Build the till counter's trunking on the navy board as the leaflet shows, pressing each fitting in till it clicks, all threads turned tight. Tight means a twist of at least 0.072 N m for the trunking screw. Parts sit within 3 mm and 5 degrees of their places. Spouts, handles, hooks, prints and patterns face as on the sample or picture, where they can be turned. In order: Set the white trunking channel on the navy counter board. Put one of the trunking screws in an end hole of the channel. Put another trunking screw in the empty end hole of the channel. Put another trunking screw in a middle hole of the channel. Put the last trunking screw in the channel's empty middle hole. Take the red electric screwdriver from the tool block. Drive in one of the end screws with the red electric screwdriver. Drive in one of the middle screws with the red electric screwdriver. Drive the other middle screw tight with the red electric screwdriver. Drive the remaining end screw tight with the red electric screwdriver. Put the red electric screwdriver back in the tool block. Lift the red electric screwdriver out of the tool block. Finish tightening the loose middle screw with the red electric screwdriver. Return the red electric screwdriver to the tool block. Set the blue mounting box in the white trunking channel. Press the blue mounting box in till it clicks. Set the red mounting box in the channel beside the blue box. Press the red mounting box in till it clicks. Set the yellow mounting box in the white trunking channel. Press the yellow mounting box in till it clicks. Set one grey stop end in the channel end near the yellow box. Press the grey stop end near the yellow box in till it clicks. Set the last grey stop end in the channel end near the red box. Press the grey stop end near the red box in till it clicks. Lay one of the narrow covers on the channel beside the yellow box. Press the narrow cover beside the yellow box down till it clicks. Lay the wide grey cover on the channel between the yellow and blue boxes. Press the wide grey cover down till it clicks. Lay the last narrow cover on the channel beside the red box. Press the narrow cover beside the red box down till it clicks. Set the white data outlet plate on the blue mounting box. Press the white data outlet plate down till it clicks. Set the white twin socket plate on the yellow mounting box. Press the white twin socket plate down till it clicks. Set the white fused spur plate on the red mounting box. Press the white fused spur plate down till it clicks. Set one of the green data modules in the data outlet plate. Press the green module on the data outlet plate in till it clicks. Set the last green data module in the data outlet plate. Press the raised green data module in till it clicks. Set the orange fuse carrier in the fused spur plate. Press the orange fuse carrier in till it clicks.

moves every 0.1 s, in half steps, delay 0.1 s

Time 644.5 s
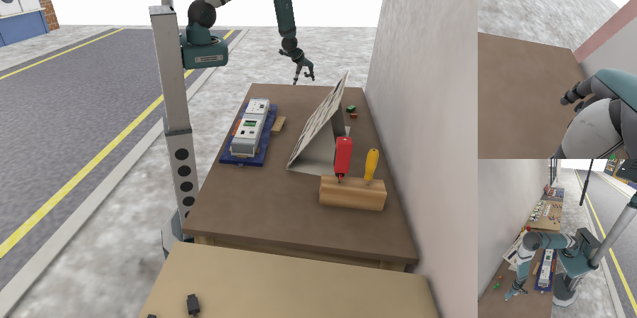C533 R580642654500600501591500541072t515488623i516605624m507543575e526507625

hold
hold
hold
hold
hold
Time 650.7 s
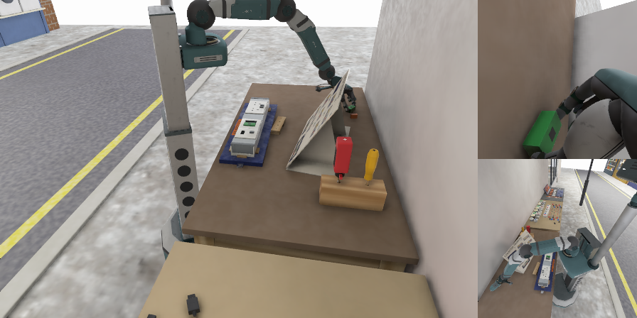C533 R634666621535586463572500569030t515515624i515577625m506544570e543550608

R500490500
R500474500
R500458500
R498450500
R498460500
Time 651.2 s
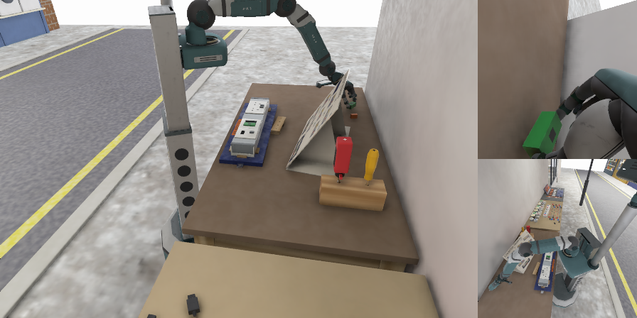C533 R634660621535586463572500569030t515515624i515576625m506544568e543545608

R500482500
hold
hold
hold
R484478498
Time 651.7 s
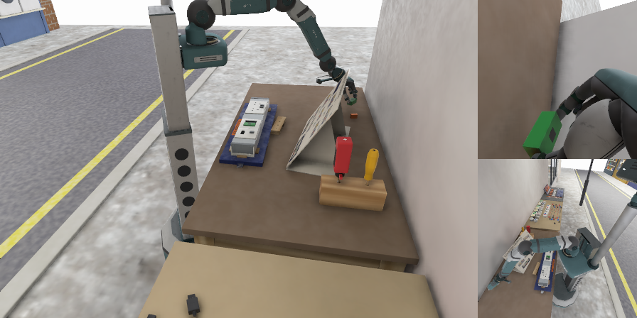C533 R634656621535586463572500569030t515515624i515576625m506544568e543540608

R467454494
R451432492
R441420490
R437414490t501505500
R437414486501504504500
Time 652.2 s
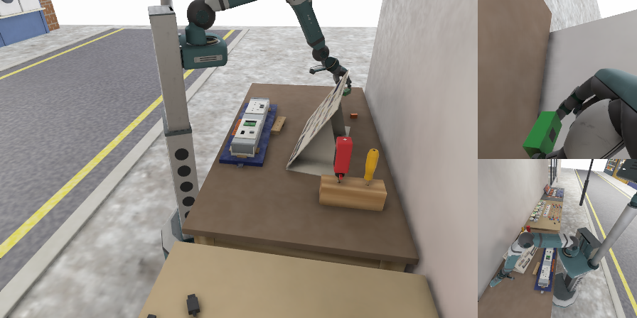C533 R623641620536586464572499569030t515515624i515576625m506544568e539523608

R438428478507510509500
R441444470512518514500
R454468466516524518500
R466486463516528518500
R472498464516528518500
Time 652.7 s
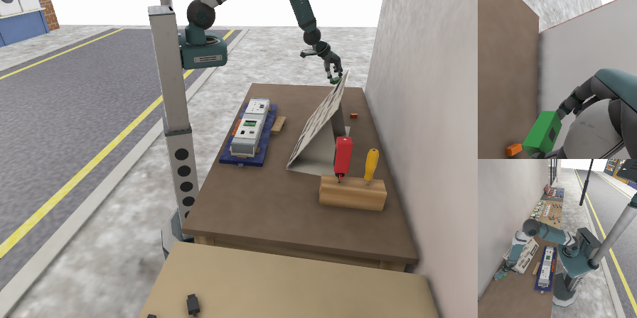C533 R607626613522592468581501558030t515515625i515576625m506544568e529502604

R474498466516530518500
R472498468516530516500
R474498466514530516500
R474500466514530516500
R474500466514530516500
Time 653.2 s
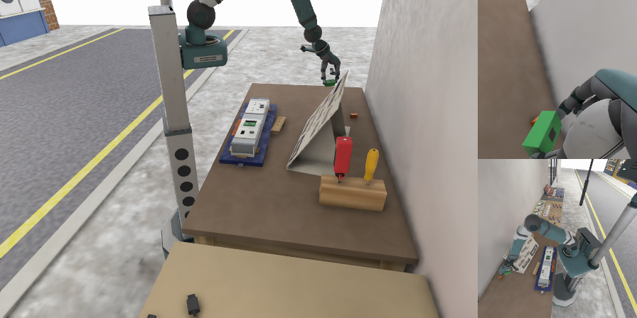C533 R599626605500598479593508535030t515515625i515576625m506544568e526498599

R474500466512530516500
R474500468512530516500
R472500468512532514500
R472500466512532514500
R474500466512532514500
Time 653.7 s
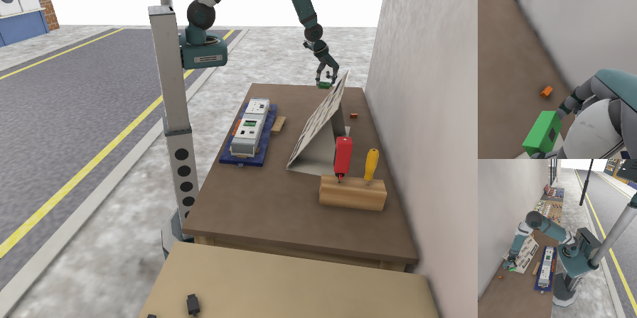C533 R591626598483598494598518508030t515515625i515576625m506544568e525496595

R474500466510532513500
R474500468510532513500
R472500468510532513500
R472500468510532513500
R474500468508532513500
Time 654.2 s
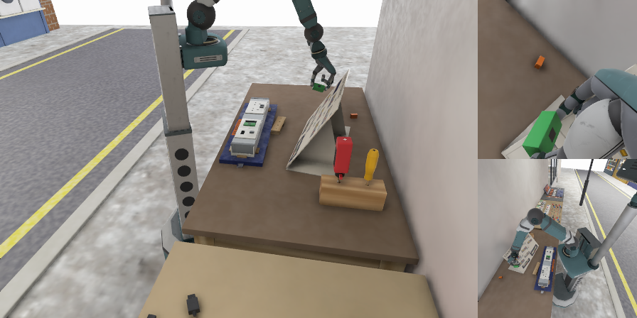C533 R583626589470595513592532479030t515515625i515576625m506544568e523494589

R474500468508532513500
R472502466508534513500
R472502468508534513500
R472500468506534513500
R472500468507532511500
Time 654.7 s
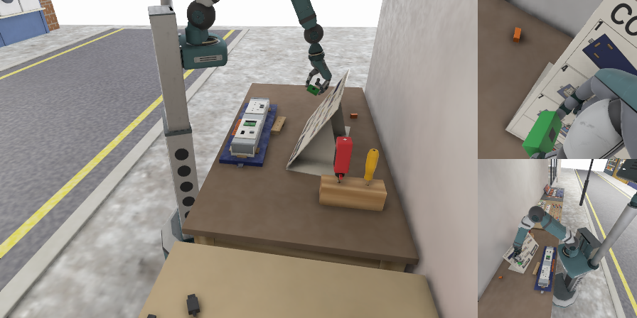C533 R576627582466590529579543457030t515515625i515576625m506544568e522493585

R472500470507534511500
R472500470506534513500
R474500470506532513500
R472502470504534513500
R472502470504534513500
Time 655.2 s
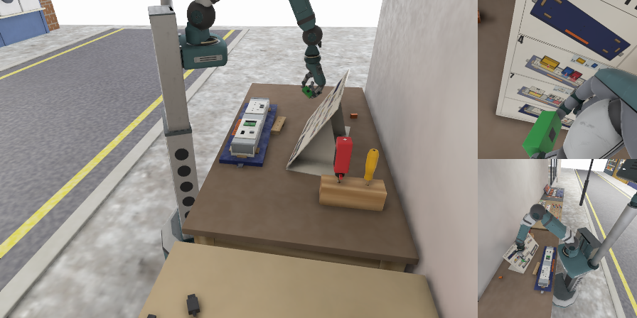C533 R568626575468584544557554438030t515515625i515576625m506544568e520492579

R471500474504534513500
R469500478504534513500
R466502482504534513500
R466502485504532515500
R467500490504532515500
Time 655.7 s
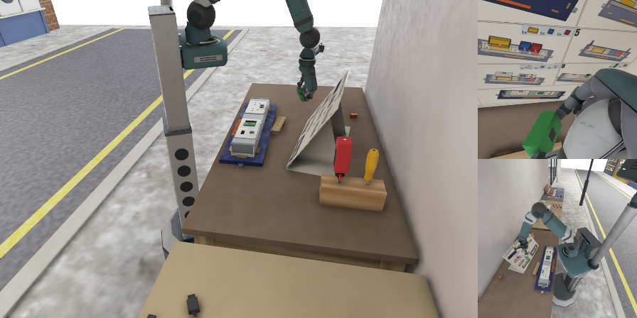C533 R560627569475579557528562426030t515515625i515576625m506544568e518492575

R465500493502534514500
R463500493502534514500
R462500495502532514500
R464500495502532516500
R464502495500532516500
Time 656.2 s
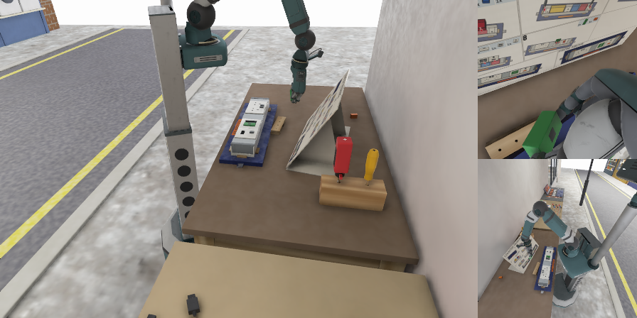C533 R551627568484574565496565424030t515515625i515576625m506544568e516491572

R464502495500532516500
R464500495500532516500
R464500495498532516500
R464500495498532516500
R464500497498532518500
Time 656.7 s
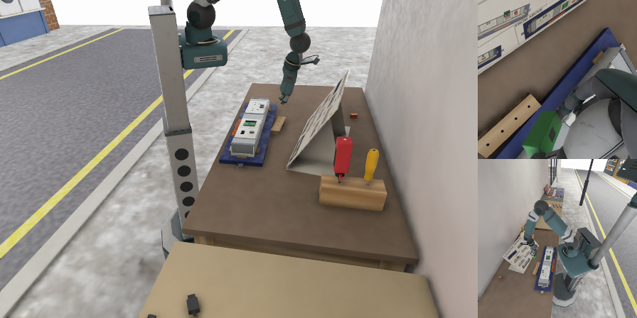C533 R541627566494573568464562430030t515515625i515576625m506544568e515491569

R466500498498532518500
R466500498498532518500
R464498495497532520500
R464498495497532520500
R466500498495530520500
